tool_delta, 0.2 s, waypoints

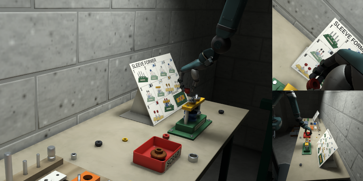R 241 362 1253, 0 100 0, -81 0 58, 19, tips 15 27 124, 25 60 126, 6 62 125. Base. Camera 555, 2 29 96, 100 -6 0

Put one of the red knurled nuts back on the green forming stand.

R478486508501499506486t503523492i497487495m500490496 B500500500
